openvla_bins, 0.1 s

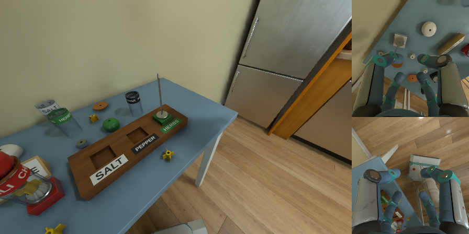R 355 -144 168, 0 75 66, -40 60 -69, 49, tips 0 -31 123, 32 0 123, 0 31 123, -32 0 123. L -545 -28 169, 0 75 67, 74 -45 50, 36, tips 0 25 123, 25 0 123, 0 -25 123, -25 0 123. Base. Head -13 42. Camera 1130, 0 -74 -67

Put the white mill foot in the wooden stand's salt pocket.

128 128 128 128 128 128 101 128 128 128 128 128 128 128 128 128 128 128 128 118 133 129 128 129 129 73 128 128 128 128 128 128 128 128 128 128 128 128 128 128 128 128 128
